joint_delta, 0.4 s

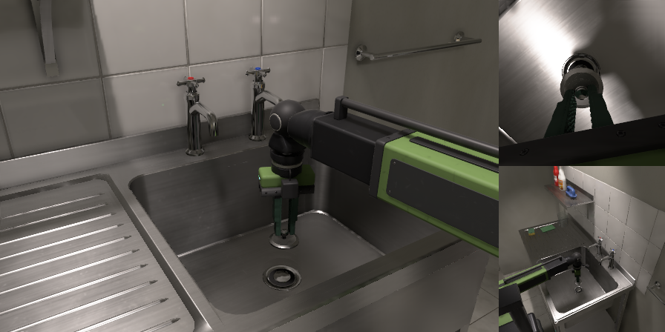R joints 83 120 0 -90 -150, 123 -636 797, 0 0 -100, -92 40 0, 19. Torso joints 553. Camera 599 25 1349, -45 -77 -44, -86 51 0

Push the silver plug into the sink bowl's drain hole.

R500500500500500494 T452
